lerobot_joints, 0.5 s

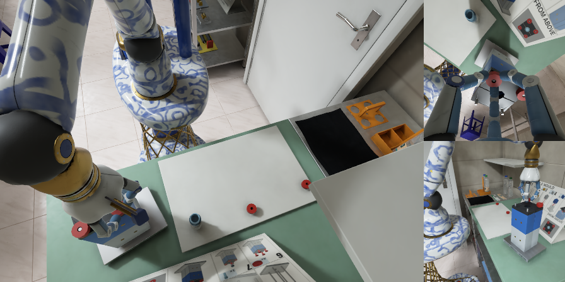R joints 11 22 -9 87 4 72 55, 514 -145 1081, 0 0 -100, 25 -97 0, 23, tips 0 -20 146, 16 10 146, -17 10 146. Torso joints 539. Base. Camera 671 -16 1535, -46 19 -87, 33 94 3
{"j1.pos": 11.3, "j2.pos": 21.7, "j3.pos": -8.8, "j4.pos": 86.7, "j5.pos": 3.7, "j6.pos": 71.7, "j7.pos": 55.0, "grip.pos": 16, "thumb_x.pos": 0.0, "thumb_y.pos": -19.9, "thumb_z.pos": 146.0, "index_x.pos": 16.4, "index_y.pos": 9.7, "index_z.pos": 145.6, "middle_x.pos": -16.8, "middle_y.pos": 9.7, "middle_z.pos": 146.2, "t1.pos": 539.5, "forward.pos": 0.0, "left.pos": 0.0, "turn_left.pos": 0.0}

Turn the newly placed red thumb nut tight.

{"j1.pos": 3.9, "j2.pos": 22.3, "j3.pos": -18.6, "j4.pos": 86.9, "j5.pos": 7.5, "j6.pos": 71.8, "j7.pos": 120.5, "grip.pos": 6, "thumb_x.pos": 0.0, "thumb_y.pos": -9.1, "thumb_z.pos": 141.3, "index_x.pos": 2.1, "index_y.pos": 4.6, "index_z.pos": 138.7, "middle_x.pos": -4.1, "middle_y.pos": -0.3, "middle_z.pos": 139.2, "t1.pos": 539.4, "forward.pos": 0.0, "left.pos": 0.1, "turn_left.pos": 0.0}
